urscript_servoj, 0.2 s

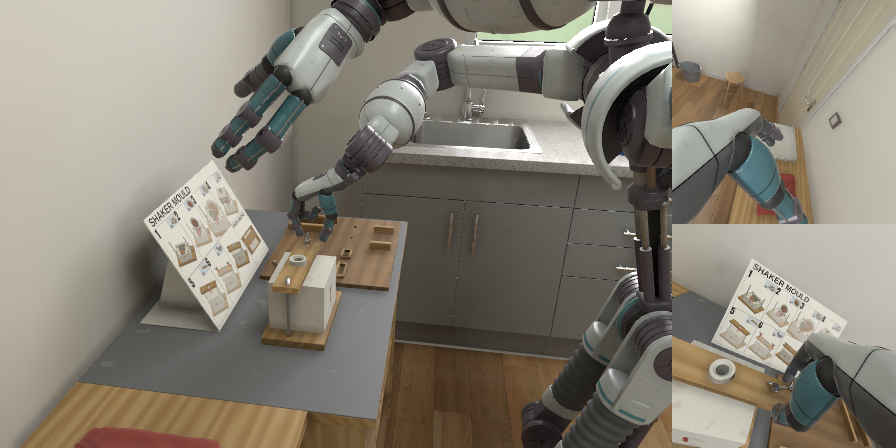R joints 99 42 -106 118 -144 76 -82, 657 -100 177, 6 -1 -100, 99 -16 6, 23, tips 21 28 153, 22 89 155, 9 54 92. L joints 13 119 13 124 -106 80 -12, 600 499 606, 78 -4 -63, 19 -94 30, 119, tips 21 14 152, 30 -130 154, 6 -130 154. Torso joints 541. Base. Camera 345 1180 787, 18 -90 -41, -98 -20 1
servoj([1.7229, 0.7372, -1.8542, 2.0581, -2.5129, 1.3340, -1.4327]) # right
rq_move(205) # right
set_thumb([0.021, 0.028, 0.153]) # right
set_index([0.022, 0.089, 0.155]) # right
set_middle([0.009, 0.054, 0.092]) # right
servoj([0.2349, 2.0820, 0.2223, 2.1689, -1.8586, 1.3898, -0.2060]) # left
rq_move(0) # left
set_thumb([0.021, 0.014, 0.152]) # left
set_index([0.030, -0.130, 0.154]) # left
set_middle([0.006, -0.130, 0.154]) # left
set_torso([0.541])
set_base([0.000, 0.000, 0.0000])

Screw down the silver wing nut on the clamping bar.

servoj([1.7306, 0.7337, -1.8448, 2.0554, -2.4416, 1.3374, -1.4585]) # right
rq_move(204) # right
set_index([0.022, 0.089, 0.154]) # right
set_middle([0.009, 0.055, 0.092]) # right
set_base([0.000, 0.000, 0.0001])
